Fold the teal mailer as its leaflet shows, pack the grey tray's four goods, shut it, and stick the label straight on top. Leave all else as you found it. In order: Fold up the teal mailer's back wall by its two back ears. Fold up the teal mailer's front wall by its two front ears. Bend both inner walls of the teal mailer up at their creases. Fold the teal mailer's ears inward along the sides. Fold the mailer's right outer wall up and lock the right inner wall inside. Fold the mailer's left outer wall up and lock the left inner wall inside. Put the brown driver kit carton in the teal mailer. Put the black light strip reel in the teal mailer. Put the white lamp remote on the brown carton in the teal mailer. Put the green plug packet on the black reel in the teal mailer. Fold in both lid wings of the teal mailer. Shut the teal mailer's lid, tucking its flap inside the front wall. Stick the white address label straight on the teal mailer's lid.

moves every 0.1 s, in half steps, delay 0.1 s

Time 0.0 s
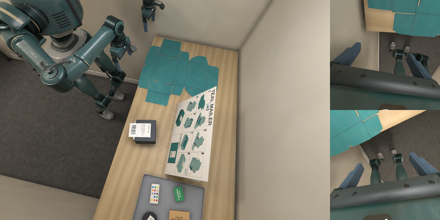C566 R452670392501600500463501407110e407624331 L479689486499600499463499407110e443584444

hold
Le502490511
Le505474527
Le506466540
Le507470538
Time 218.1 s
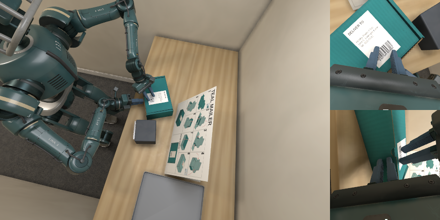C566 R475709353588537531535407513010e417675262 L486702354536586465430500429028e455631443

R483484482500500500540 L490444520500500500540
R483480474500500500540 L480440539500500500540
R486476467500500500540 L472438558500500500540
R487474463500500500540e483470464 L468438571500500500532
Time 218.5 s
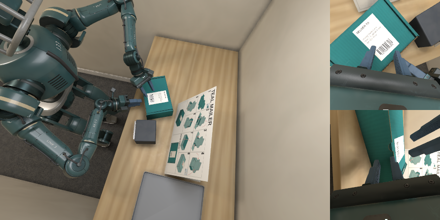C566 R471706349588537531535407512029e415673258 L484692358536587465430500429048e452625449

R487472461500500500540 L462436576
R487472461500500500532 L462436576
R487472461 L462438578
R489474463 L465442573
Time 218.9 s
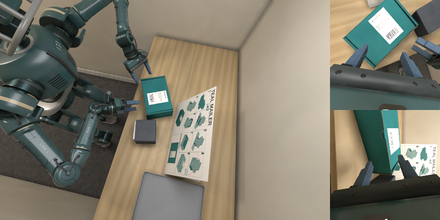C566 R469700341587538531535407513065e410667250 L477678374536586465430500429080e440621466

R494484478 L479464545
L493486515
L500500500502500502500
hold
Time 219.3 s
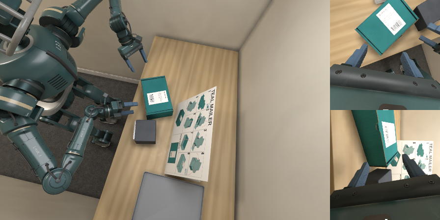C566 R467696336587538531535407513079e406664246 L472670384536586465430500429080e431621475

R500500500
hold
hold
hold
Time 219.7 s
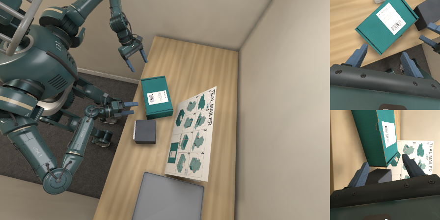C566 R467696336587538531535407513079e407664246 L472670384535587465430500429080e431621475

hold
hold
hold
hold
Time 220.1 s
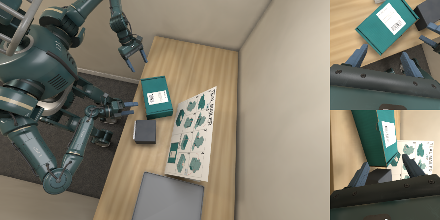C566 R467696336587537531535407513079e406664246 L472670384535587465430500429080e431621475

done
